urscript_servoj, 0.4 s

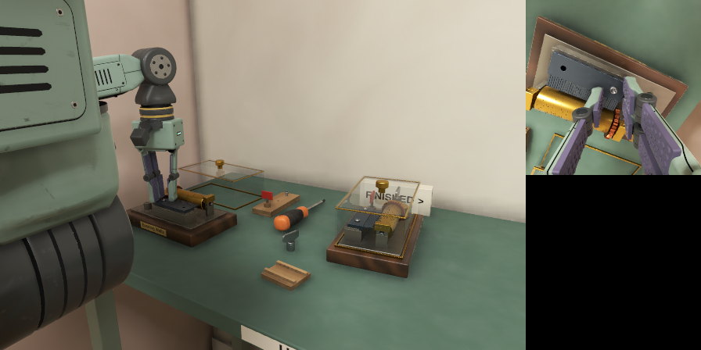R joints -85 101 79 103 77 98 144, 635 260 897, 0 0 -100, -28 96 1, 22. Torso joints 594. Base. Camera 80 -282 1143, 84 47 -28, 48 -88 -3
servoj([-1.4862, 1.7567, 1.3813, 1.8023, 1.3474, 1.7136, 2.5125])
rq_move(209)
set_torso([0.594])
set_base([0.000, 0.000, 0.0000])

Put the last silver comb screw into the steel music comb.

servoj([-1.4867, 1.8036, 1.3349, 1.8267, 1.3529, 1.6501, 2.2087])
